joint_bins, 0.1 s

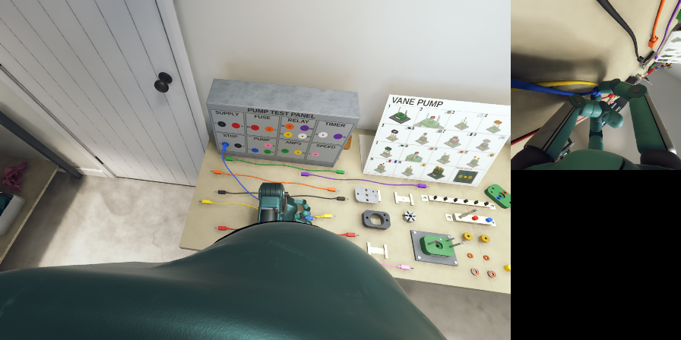R joints -13 0 88 -10 -87 85, 411 -60 857, 24 -73 -64, 20 -61 77, 20, tips 0 29 106, 12 7 149, -11 6 149. Torso joints 811. Base. Head 18 61. Camera 93 21 1688, 47 16 -87, 32 -95 0

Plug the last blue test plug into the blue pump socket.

128 128 128 128 128 128 9 128 128 128 128 128 128 128 128 128 128 128 128 128 128 128
